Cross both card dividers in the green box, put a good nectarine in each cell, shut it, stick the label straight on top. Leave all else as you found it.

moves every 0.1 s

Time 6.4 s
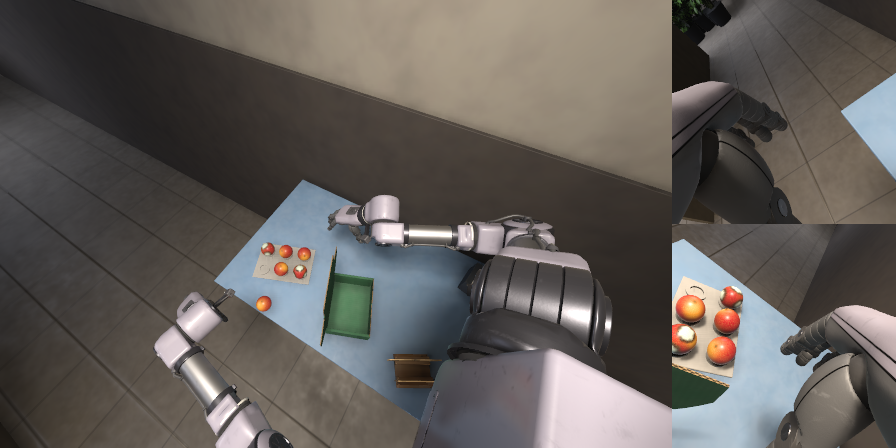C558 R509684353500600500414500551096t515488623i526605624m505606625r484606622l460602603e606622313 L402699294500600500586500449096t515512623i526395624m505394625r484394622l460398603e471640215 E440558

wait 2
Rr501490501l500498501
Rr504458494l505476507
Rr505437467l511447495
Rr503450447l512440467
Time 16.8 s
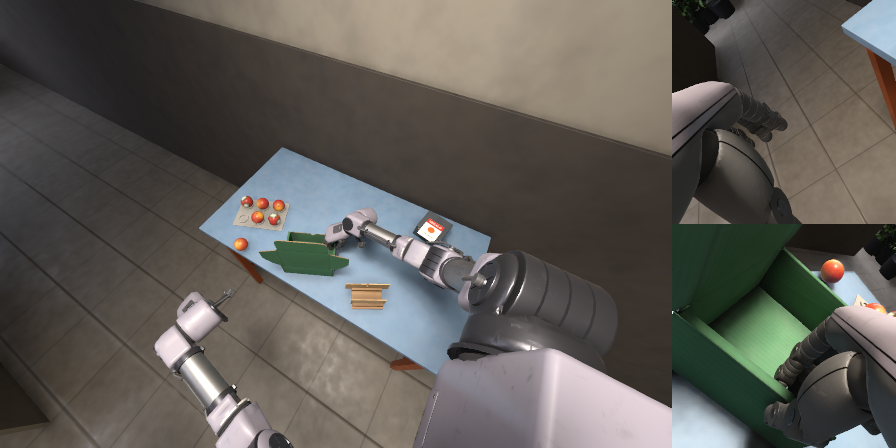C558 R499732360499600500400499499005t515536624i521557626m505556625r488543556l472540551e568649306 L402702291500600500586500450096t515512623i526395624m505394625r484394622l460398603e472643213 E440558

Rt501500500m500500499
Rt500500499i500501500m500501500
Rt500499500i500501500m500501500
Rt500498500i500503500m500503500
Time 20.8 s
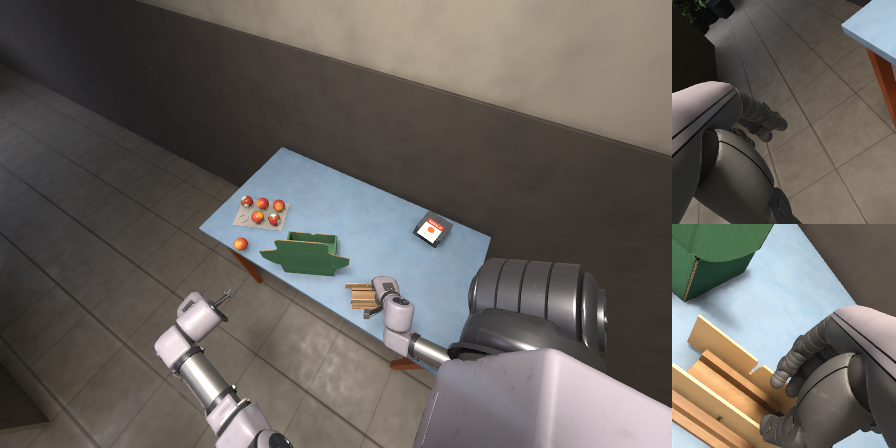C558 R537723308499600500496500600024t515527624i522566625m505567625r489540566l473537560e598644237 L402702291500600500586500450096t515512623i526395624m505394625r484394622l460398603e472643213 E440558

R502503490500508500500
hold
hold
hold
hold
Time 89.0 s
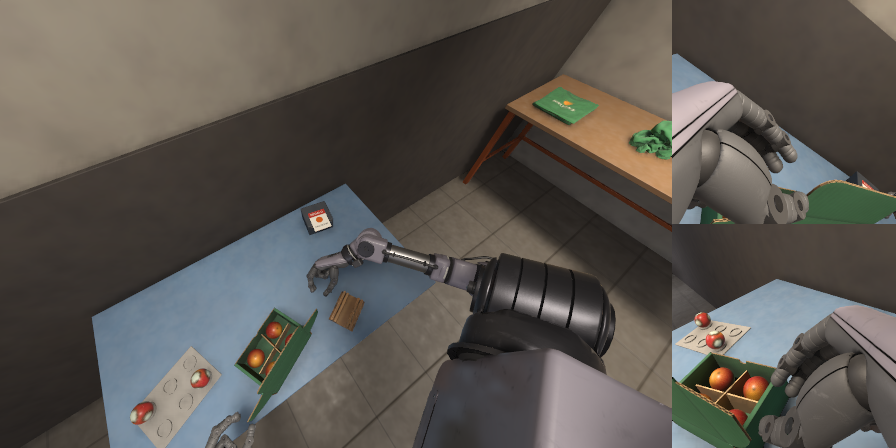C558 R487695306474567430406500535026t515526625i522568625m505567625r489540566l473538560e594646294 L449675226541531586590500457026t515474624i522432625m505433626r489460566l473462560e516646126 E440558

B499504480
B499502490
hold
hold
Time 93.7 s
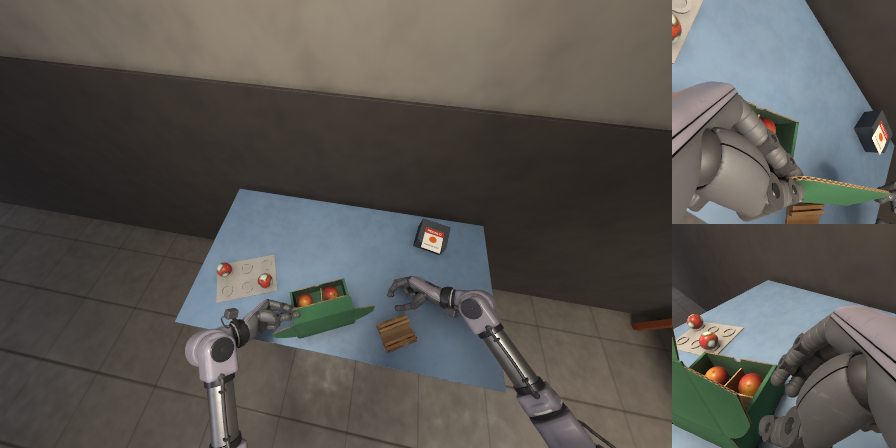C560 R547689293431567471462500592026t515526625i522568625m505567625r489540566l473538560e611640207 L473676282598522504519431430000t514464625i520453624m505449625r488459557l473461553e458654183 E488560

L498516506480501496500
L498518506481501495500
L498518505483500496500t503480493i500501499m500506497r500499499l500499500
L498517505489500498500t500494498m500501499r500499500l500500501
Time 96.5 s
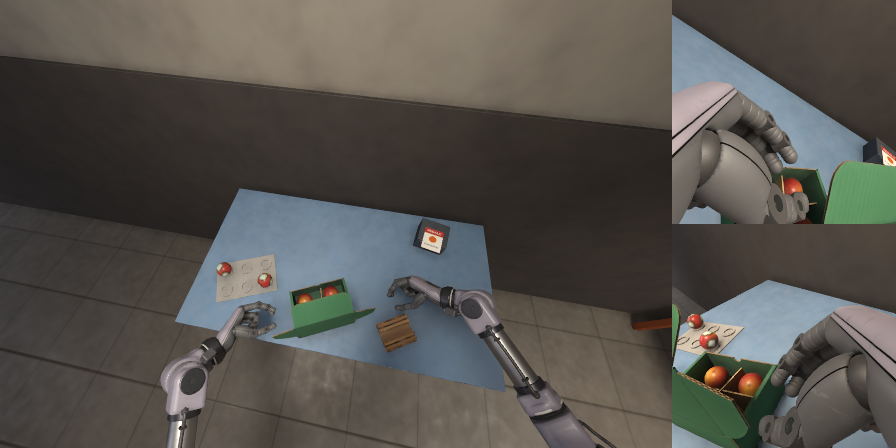C560 R547689292432567471462500592026t515526625i522568625m505567625r489540566l473538560e611640207 L456679276589543515524484404025t515474624i522434625m505434625r489460566l473463559e435648165 E488560

L489519478505505516500t500501500i500500499m500500499r500500501l500500501
L492519481505505515500t500500501i500498500m500498500r500500501l500500501
L494520485505504515500
L496518489504503512500m500499501
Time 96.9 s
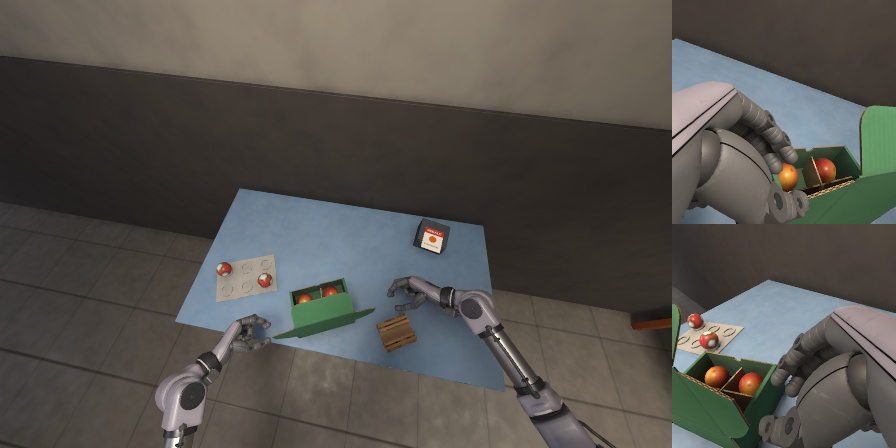C560 R547689292432567471462500592026t515526625i522568625m505567625r489540566l473538560e611640207 L452688268578561513520496402024t515473625i522434625m505434625r489460566l473463560e435646158 E488560

L498513493503503509500
L499508496502502505500
Lt500500499
L500500500
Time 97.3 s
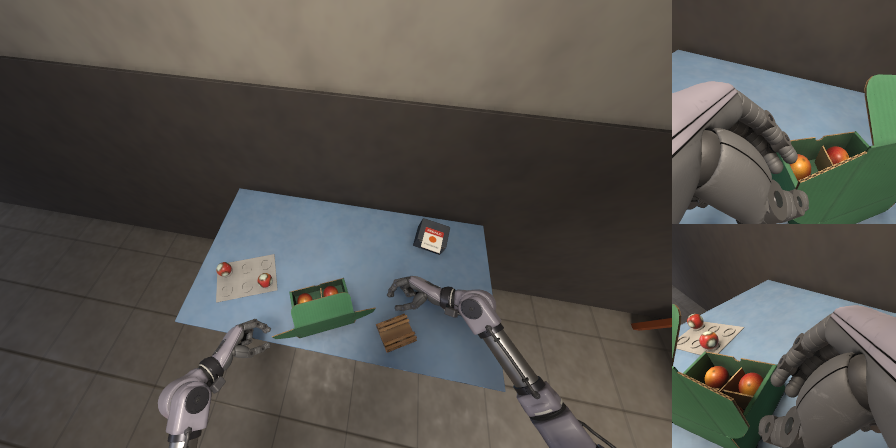C560 R547689292432567471462500592026t515526625i522568625m505567625r489540566l473538560e611640207 L451692266573567513517501401024t515472625i522434625m505433625r489460566l473463560e436645157 E488560

hold
hold
hold
R488504497500501500500t500505500i500498500m500497500 Lt500498500i500503500m500504500
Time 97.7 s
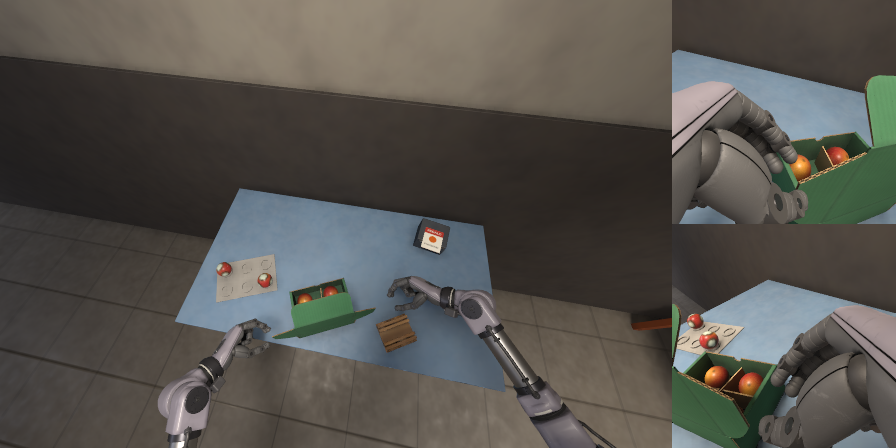C560 R547689292432567471462500592026t515527625i522568625m505567625r489540566l473538560e611640207 L451692266573567513517501401024t515472624i522434625m505434625r489460566l473463560e436645157 E488560

R475508493499502500500t500506500i500496500m500495500 L501501500t500496500i500504500m500505500
R464512490499503500500m500495500 L506506502499500500500i500504500
R463514490499503500500i500496500 L513512504498500500500t500501500i500499500m500501499
R471514492t500502499i500500501 L516514505t500495499i500502500m500503499r500500499l500500499
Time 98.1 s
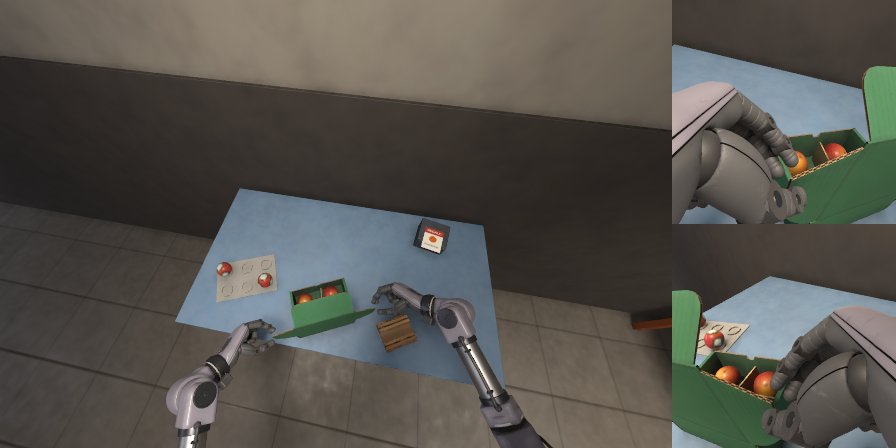C560 R533694289430566473465501594015t515532625i522563625m505562625r489540566l473538560e594648201 L455695267573567512517499402017t515470624i522437625m505438625r489460566l473463560e441647159 E488560

R480513493t500508498i500498500m500496499r500500498l500500498 L513512503t500500501i500501500m500502500r500499500
R490508496t500502500m500497500r500499500l500499500 L508508502t500497500i500504500m500504500r500499500
R496504498t500502501i499494500m500495500 L504503501t500497500i500504500m500504500r500500501
Rt500501501m500496500r500500501l500500501 Lt500495500i500504500m500505500r500501500l500500501
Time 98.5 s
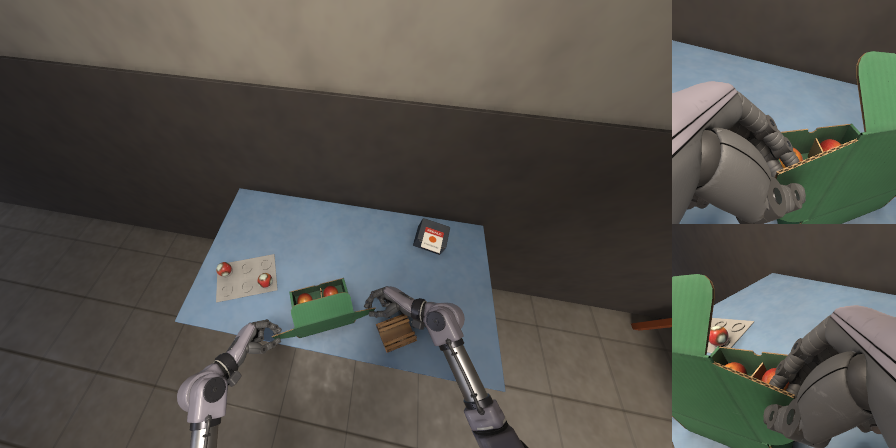C560 R529698287430567473465501594008t515536624i522560626m505557625r489539566l473537559e586650199 L458697268573567512517499401009t515466624i522441625m505443625r489460566l473463559e447649161 E488560

Rt500503500i500495500m500495500 L500500500i500505500m500504500
Rt500505500i499494500m500495500 Lt500497500i500505500m500504500
R500500501500499500500i499494500m500495500 L500500500499501500500t500496500i500505500m500505500
R498500505500493500500t499500500m500499500 L499500505499507500500t500496500i500505500
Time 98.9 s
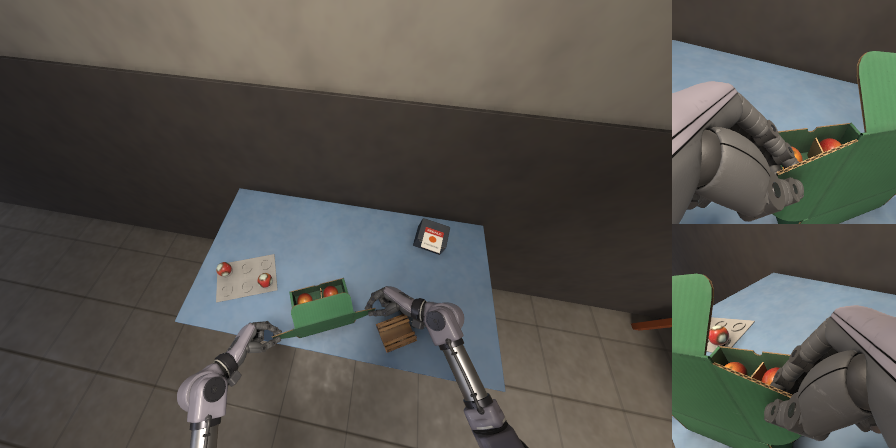C560 R529698287431567472464502593000t515538625i521554626m505553626r489540566l473538560e586650199 L458698268574567511516498401001t515463625i521446626m505448626r489460566l473463560e447649161 E488560

R496500509500485500500t501509497i500497498m500497498r500500499l500500499 L499500510500515500500t500497499i500502499m500501499
R494500513500481500500t502518493i500494496m500494496r500500497l500500497 L498500514500519500500t501489496i500504498m500503498r500499498l500500498
R494500513500480500500t503523490i499492495m500492495 L499500514500520500500t502481492i499508496m500507496r500500497
R493499512500481500500t503521491i499490496r500500497l500500497 L500500514500519500500t502479492i499510496m500508496r500500497l500500497
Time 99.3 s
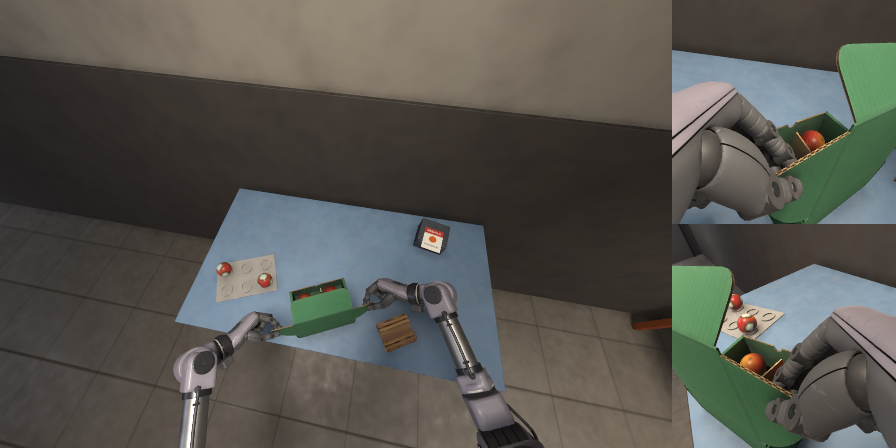C560 R527698291440567455441501581000t515540624i521555625m505552624r489540564l473538557e584652213 L457698272574567491490498401000t515461624i521446625m505449624r489460564l473463558e439652173 E488560

R491499511500481501500i499489496m500492496r500500497l500500498 L502500514500519499500t502480492i499511496m500508496r500500497
R488499512500480501500r500500497l500500498 L505500516500520499500r500500497l500500498
R483499513500481501500r500500497l500500498 L508499519500519499500r500500497l500500498
R477499512500482500500 L514499522500518500500r500500497l500500498
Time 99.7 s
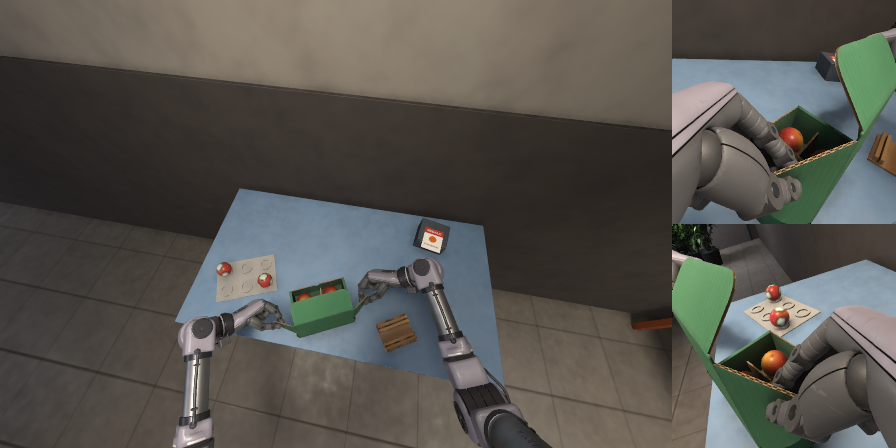C560 R523698295454566441421501562000t514539624i521552625m505552625r489540560l473538554e577653229 L459698278569566471463498407000t514461624i521449625m505449625r489460560l473463555e437653191 E488560

R472500510500483500500t503516494i500494498m500494497r500500498l500500499 L519500522500517500500t503484494i499507497m500506497
R473499505500489500500t502506498i500499499m500497498r500500501 L521500517500511500500t502495498i500501499m500503498r500500501l500500501
R477499500t501500500i500502500m500498499l500500501 L520500511t501501500i500499500m500502499
R480500495t502500500 L519501505i500498501
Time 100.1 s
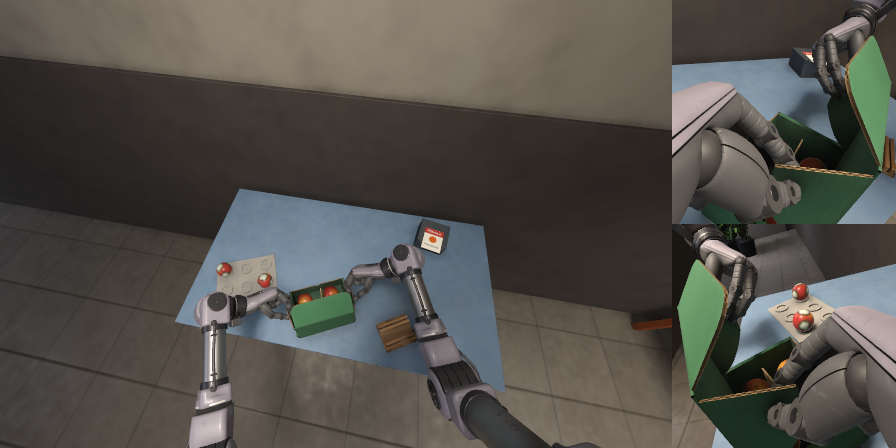C560 R514697297463566435414501551003t512537624i521552624m505556627r489540560l473538554e564652239 L466697284565566463451499413002t512464624i521449624m505445626r489460560l473463556e444653206 E488560

R483501495t503500500i500503501m500497498 L518501503t502500500i500497501m500502498
R488502495 L513502501i500497500m500502498
R495502496t504500499i500504500m500498497 L507502499t504501500i500496500m500501498
R503502499t505497499i501507500m500503496r500500502l500500502 L496502497t505505500i501492500m500496497r500500502l500500501
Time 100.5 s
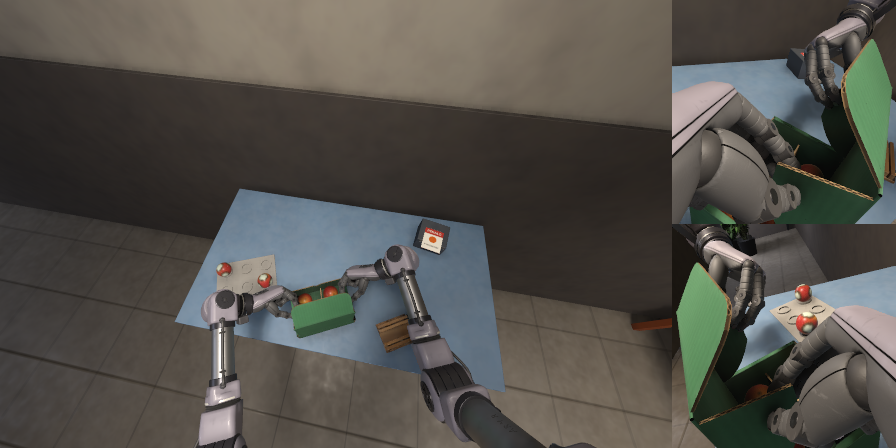C560 R511697296463566435414501550009t511533624i521556625m505558626r489540560l473538555e560652238 L469697285565567463451499413008t511467624i521445625m505442626r489460560l473463556e448653207 E488560

R511502502t506493499i501510500m500508496r500500504l500500503 L488502495t506509500i501489500m500491497r500500504l500500502
R517501503t506489500i501512501m500513498r500500504l500500503 L483502493t505512500i501488501m500487498r500500504l500500503
R520501502t504486500i501512501m500514501r500500503l500500503 L482501492t503515499i501488500m500487500r500500503
R513500500t503486500i501510501r500500502 L489500494t502515499i501490500m500491501r500500502
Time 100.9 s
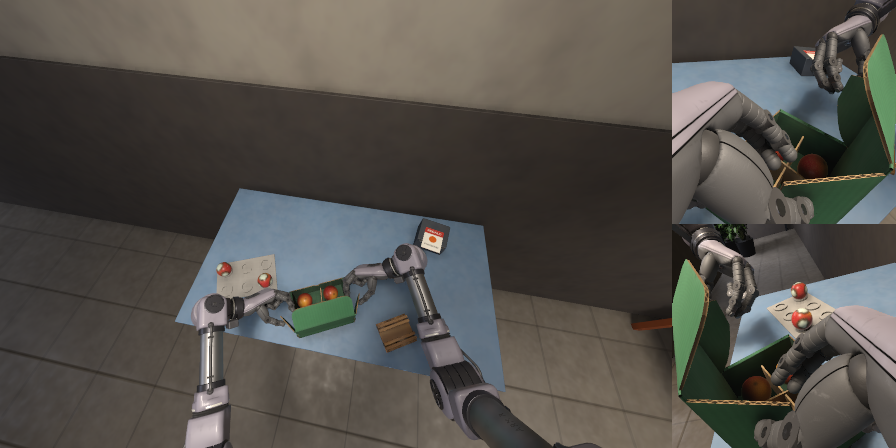C560 R517698297462566435414501551037t518520624i523570626m505573624r489540565l473537559e566652239 L463698283565567463451499413037t517482624i523430625m505428624r489460565l473463559e443653205 E488560

Rt500492500i501506500 Lt499507500
Rt497500500m500501501 Lt498499501
Rt497504501 Lt498494501m500500501
L500500500
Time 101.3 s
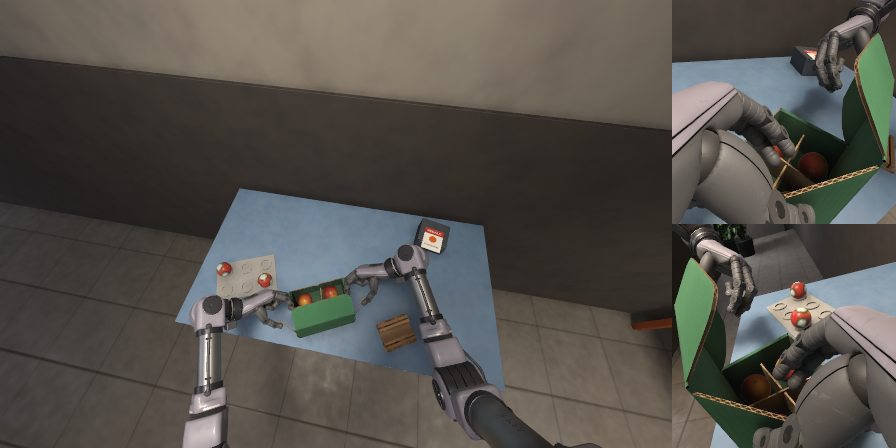C560 R518698297462566435414501551043t516517624i523575625m505575625r489540566l473537559e567652239 L462698282565566463452499412042t516483625i523425625m505426625r489460566l473463559e442653204 E488560

Rt499503500 Lt499497500
Lt499498500
Rt500502500
Rt500502500
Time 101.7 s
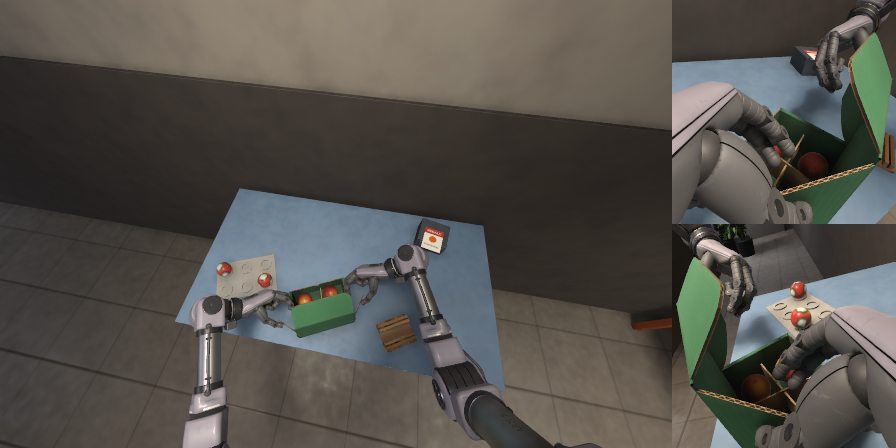C560 R518698297462566435414501551041t515519625i523575625m505575625r489540566l473537559e567652239 L462698282565566463452499413040t515481625i523425625m505426626r489460566l473463559e442653204 E488560

R504500504499504501500 L495499502500496499500
R510499511498511502500 L487498504500488497500
R514499514497516503500 L482498504500483495500
R515499512497518504500t500499500 L481499501500481494500
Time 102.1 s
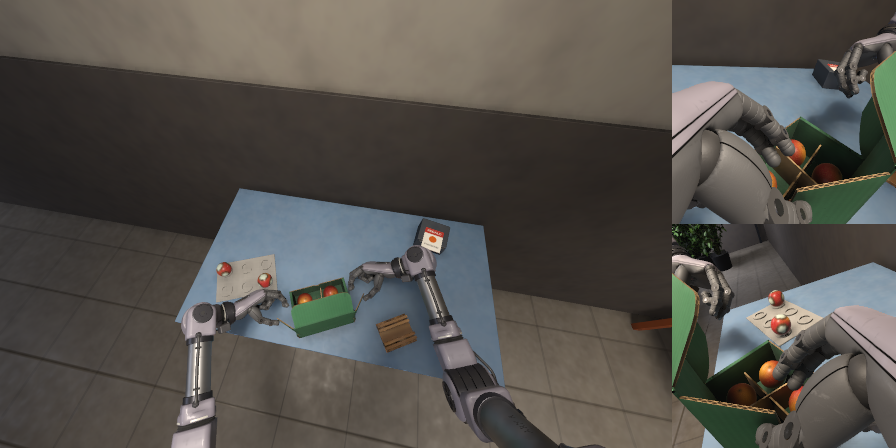C560 R521697302450563441423500564040t515520624i523575625m505575625r489540566l473537559e572652238 L457697284573563475467500406040t515481625i523425625m505426626r489460566l473463559e437653199 E488560

R514500506496518504500t500499500 L485500497499481494500
R513500498496518504500 L490500492499482494500
R515501492496519505500 L493501485499482494500
R517502486497518505500 L492502479499482494500
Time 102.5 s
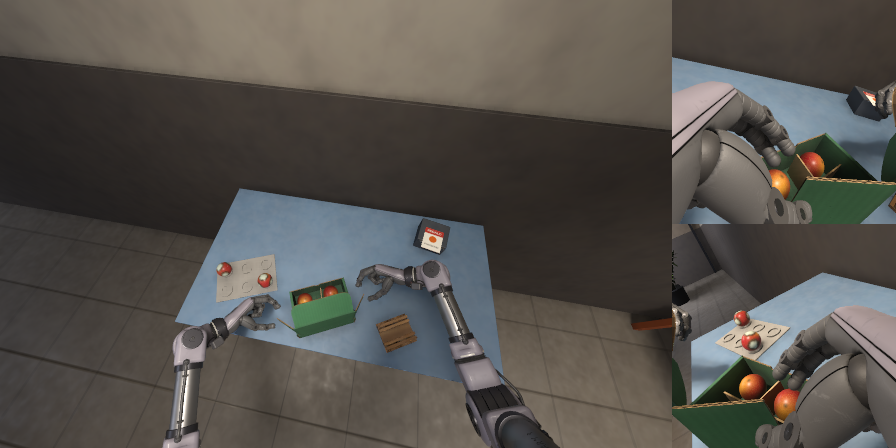C560 R526697301432556453442500582041t515519624i523575625m505575625r489540566l473537559e582652229 L453697281582557494492501400040t515481625i523425625m505426626r489460566l473463559e432652186 E488560

R519502484497518505500 L492502477500482494500
R518501484497518505500 L492502477500482494500
R512501484498518505500 L498502480501482495500
R502502482499518505500 L507502483501482495500
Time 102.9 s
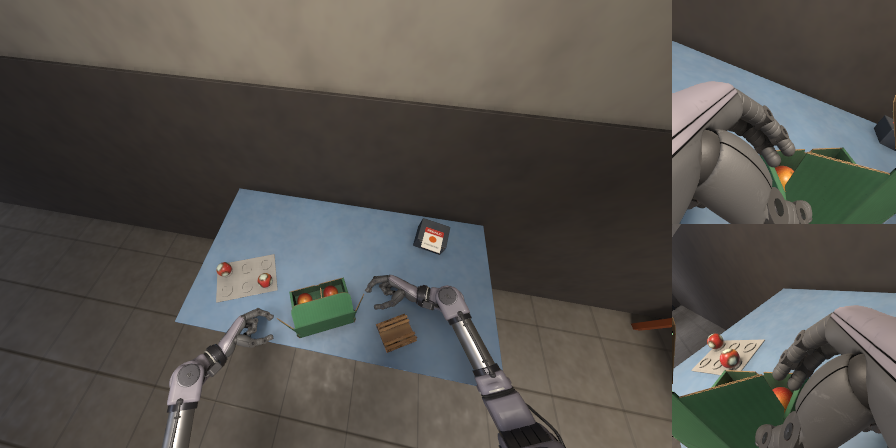C560 R532697295419550470465500594041t515519624i523575625m505575625r489540566l473537559e593649213 L452697273585550516518501402040t515481625i523425625m505426626r489460566l473463559e431648168 E488560

R495502479499517504500 L515501485501483496500
R490501478499514503500 L519501486501486497500
R486500485500509502500 L520500495501491499500
R480500496500504501500 L519500507
